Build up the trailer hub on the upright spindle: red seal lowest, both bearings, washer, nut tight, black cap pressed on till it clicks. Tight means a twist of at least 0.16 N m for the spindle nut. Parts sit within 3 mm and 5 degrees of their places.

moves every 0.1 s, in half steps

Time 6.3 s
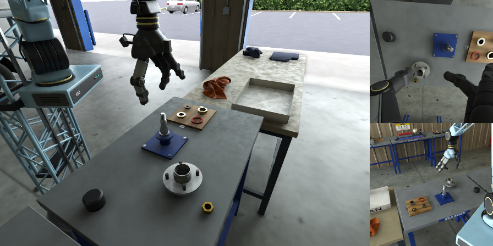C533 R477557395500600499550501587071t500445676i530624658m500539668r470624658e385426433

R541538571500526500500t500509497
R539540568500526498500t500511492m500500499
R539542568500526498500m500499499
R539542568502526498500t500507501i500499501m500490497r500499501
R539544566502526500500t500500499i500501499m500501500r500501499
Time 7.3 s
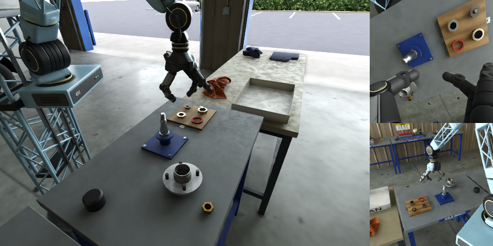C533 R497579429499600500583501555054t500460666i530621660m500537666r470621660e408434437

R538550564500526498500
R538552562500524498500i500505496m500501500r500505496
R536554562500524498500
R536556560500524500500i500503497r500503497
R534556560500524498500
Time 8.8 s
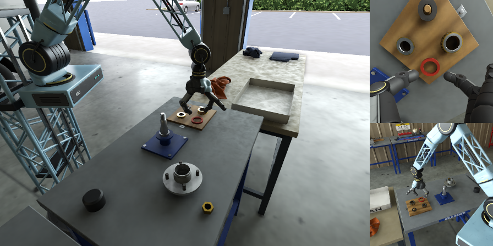C533 R514613458500600500597500524057t500459665i530625656m500539667r470625656e440455451

hold
R500502498
R498512498
R496524496
R496542496
R498552496
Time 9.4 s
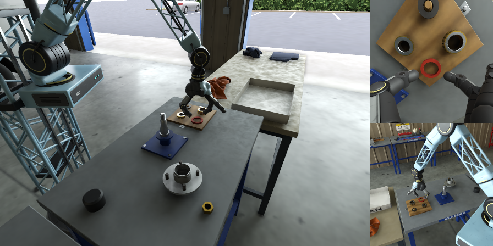C533 R513618457500600500597500525057t500459665i530625656m500539667r470625656e443457451

R500548498
R500534500
R500516500
hold
hold
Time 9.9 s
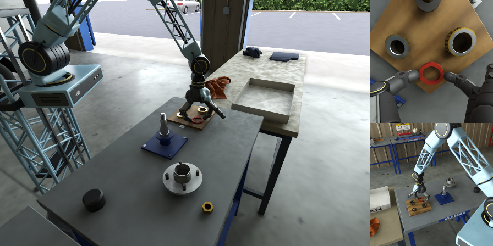C533 R513624457500600500597500525057t500459664i530625656m500539667r470625656e446461451

R500502500
R500500500t500502498m500498497
Rt500505494m500495494
Rm500495494
Rt500503500i500499501m500497501r500499501
Rt500501503i500495504m500496502r500495504
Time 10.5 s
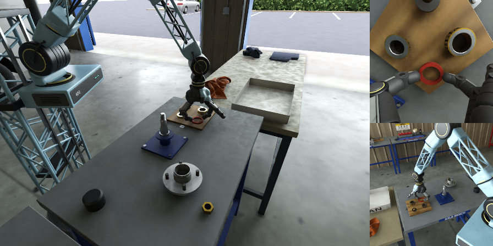C533 R514624457500600500597500525049t500463660i530625657m500535662r470625657e446461451

Rt500501503i500493506m500496500r500493506
Rt500502500i500493506r500493506
Ri500494505r500494505
Rt500503498i500495504r500495504
R500500500
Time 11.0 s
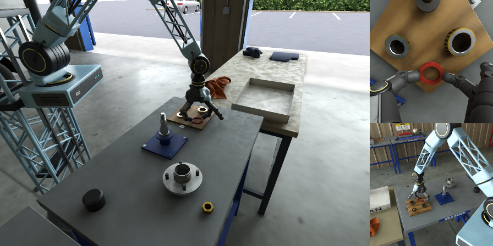C533 R514624457500600500597500525049t500462661i530616664m500534662r470616664e446461451

R500492500m500496499
R498480500
R494456495i500499501m500496498r500499501
R487430487500498500500t500503499i500497502m500495498r500497502
R475410473500494500500t500503499m500495498e436442473
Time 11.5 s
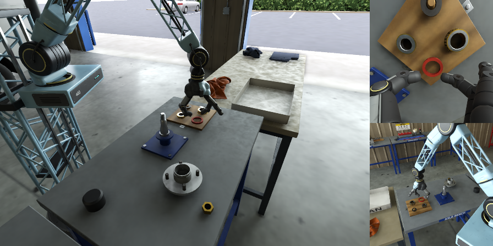C533 R512614456500600500597500525042t500465660i530613666m500530661r470613666e441455450

R460402458500492500500t500506496m500493496
R451410447500490502500t500500499i500512490m500501500r500512490
R467446465t500502499m500502500
R487482485t500499501m500504502
hold
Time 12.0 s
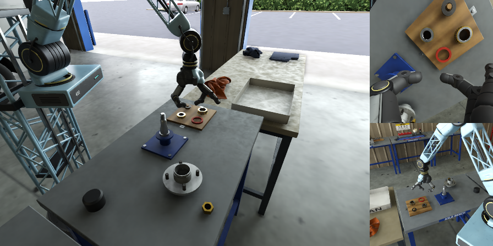C533 R505600448500600500595500531039t500467658i530623658m500530660r470623658e427444444

hold
hold
R505504507t500498500m500502500
R514512516t500495501m500506501
R524530525500498500500t500493505m500509507
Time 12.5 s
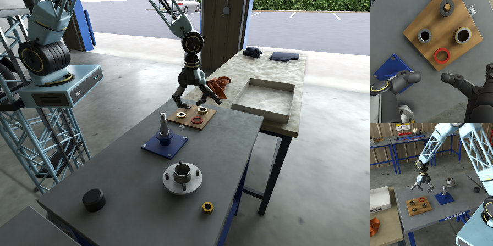C533 R507601450500600500595500531045t500465659i530624657m500533661r470624657e428445445

R531548531
R533562534m500504505
R531562531500498498500
R522548522
R513532513
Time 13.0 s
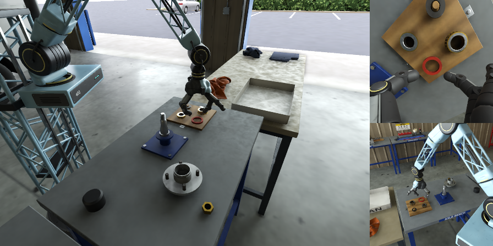C533 R513614457500600500595500532056t500460664i530624657m500539667r470624657e440455448

R505514507
Rt500499501
Rt500499501
hold
hold
R500510500
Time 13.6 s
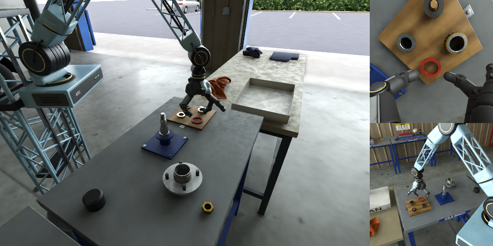C533 R514616457500600500595500532056t500459665i530624657m500539667r470624657e441456448

R498520500
R498536500
R498542500
R500538500
R500528500
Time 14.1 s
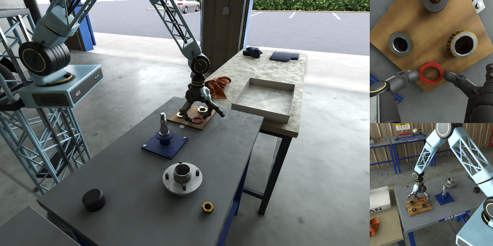C533 R514624457500600500595500532056t500459665i530624657m500539667r470624657e446460449

R500514500
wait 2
R500504500
R500498500t500502498m500498497
Rt500505494m500495493
R500500498
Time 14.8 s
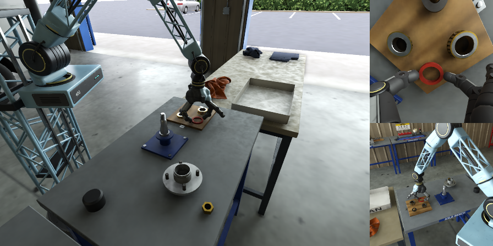C533 R514624457500600500595500532055t500460664i530624657m500538665r470624657e446461449

Rt500502498m500500501
Rt500501502i500498502m500496500r500498502
Rt500501502i500496503r500496503
Rt500501502i500495504m500494498r500495504
Rt500502500i500495504m500495498r500495504
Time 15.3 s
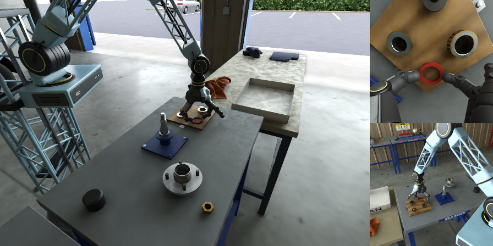C533 R514624457500600500595500532048t500463661i530621660m500534662r470621660e446461449

Rt500503499i500497503m500495497r500497503
R498500500i500497503r500497503
R498492500i500496503r500496503
R500478500i500496503m500495498r500496503
R496454496i500496503r500496503
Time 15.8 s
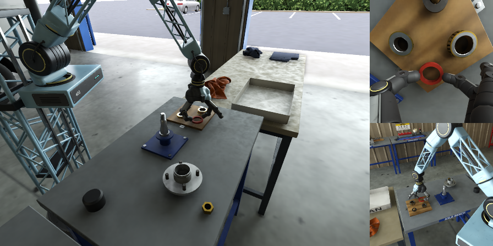C533 R513622457500600500595500532048t500463661i530615664m500534661r470615664e445460449

R487430487500498500500t500504498i500496503m500493498r500496503
R473412473502496500500t500505497i500496503m500493497r500496503
R460404458502494500500i500495503m500492497r500495503
R449406445500494502500t500506497i500495503m500491496r500495503
R442412436500494502500i500495503m500490496r500495503
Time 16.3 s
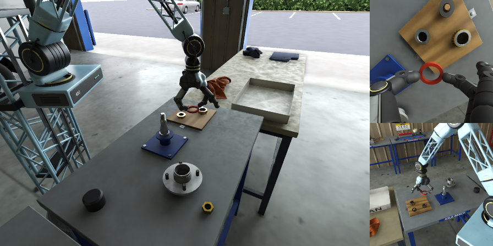C533 R506602449501600500594499535048t500463660i530609669m500534661r470609669e429446444

R437420431500494502500t500507497i500496503r500496503
R431430425500494502500t500508497i500495503m500489496r500495503
R426440420500492502500
R422452418500492502500t500509496i500496502m500487495r500496502
R424470418500494502500i500495502m500486495r500495502
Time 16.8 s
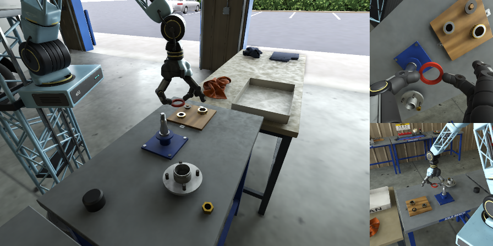C533 R489585431501600500591499541048t500463660i530603672m500534661r470603672e407433439

R430490422500496502500t500510496i500495503r500495503
R444506438i500495503m500485494r500495503
R460512458i500496502r500496502
R480512478
R493506491i500497501r500497501
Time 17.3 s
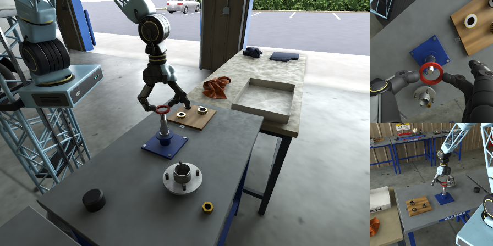C533 R477585417500600500590499543048t500463660i530596676m500534661r470596676e400431435

R498502498
hold
hold
hold
R502510498
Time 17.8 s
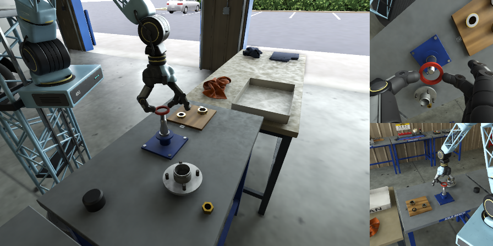C533 R476586417500600500590500543048t500463660i530595676m500534661r470595676e400431435

R502526498
R502550498
R502570498
R500584498
R500586500
